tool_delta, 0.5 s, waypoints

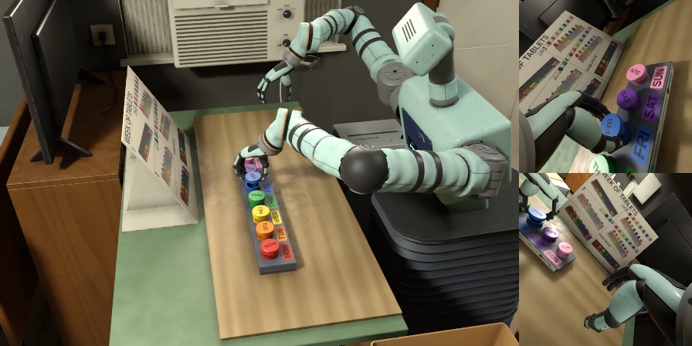R 41 709 1392, 0 100 0, -98 0 -18, 57, tips 12 4 105, 17 74 106, 4 73 105. L -24 793 1118, 0 100 0, 93 0 -35, 37, tips 12 -13 104, 18 -63 105, 4 -63 105. Base. Camera 871, -1 57 82, 100 1 0

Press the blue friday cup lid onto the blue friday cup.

R501501500500500500501t500500500m500500500 L497499502500500500486t501488499i499507499m499503500 B500500500
